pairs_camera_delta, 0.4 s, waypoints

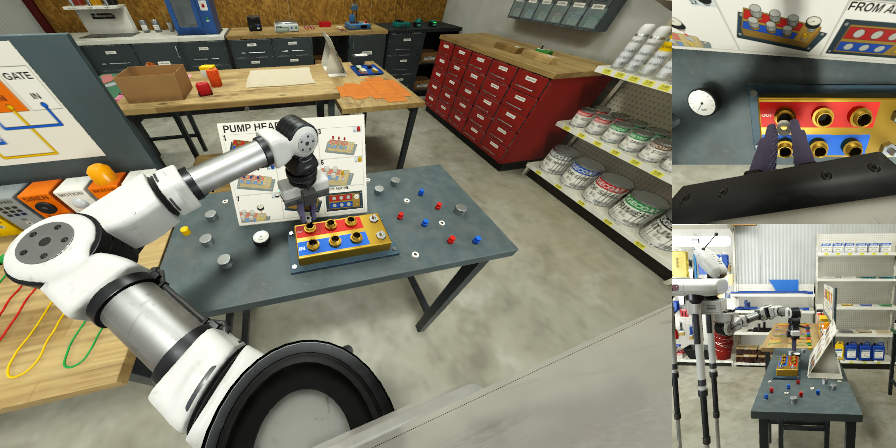R -76 -21 602, 0 67 74, 90 -32 29, 18. Base. Head -18 48. Camera 541, 0 -67 -74

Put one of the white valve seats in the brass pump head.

position x=+2 y=+10 z=+10 grip=-6
